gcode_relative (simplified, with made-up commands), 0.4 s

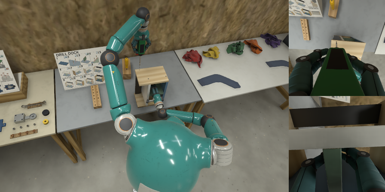R 492 187 148, 85 52 -1, 0 1 100, 9, tips 0 -15 145, 12 11 146, -12 11 146. L 504 297 468, 0 -1 -100, 53 -85 0, 35, tips 0 25 145, 12 -26 146, -12 -26 146. Base. Camera -379 83 1235, 58 10 -81, 27 -96 7

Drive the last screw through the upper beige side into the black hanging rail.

T1 G91 G1 X0.0 Y0.0 Z0.0 A0.0 B0.0 C0.0 S0.0
T2 G91 G1 X0.2 Y0.1 Z-7.3 A0.0 B0.0 C0.5 S19.9
